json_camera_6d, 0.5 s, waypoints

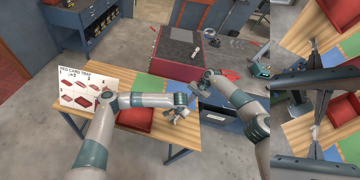R 350 104 864, -33 73 60, -63 -64 43, 3. L 275 151 819, 25 39 89, -63 -63 46, 3. Base. Camera 1650, 8 -62 -78
{"right": {"position": [0.350, 0.104, 0.864], "rotation": [-0.700, 0.234, -0.675, -0.632, -0.644, 0.431], "gripper": 0.003}, "left": {"position": [0.275, 0.151, 0.819], "rotation": [-0.739, 0.668, -0.088, -0.626, -0.633, 0.455], "gripper": 0.003}, "base": [0.000, 0.000, 0.000]}

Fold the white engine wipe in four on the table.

{"right": {"position": [0.356, 0.081, 0.878], "rotation": [-0.879, -0.041, -0.475, -0.272, -0.775, 0.570], "gripper": 0.004}, "left": {"position": [0.262, 0.099, 0.855], "rotation": [-0.909, 0.402, 0.109, -0.266, -0.762, 0.591], "gripper": 0.002}, "base": [0.000, 0.000, 0.000]}
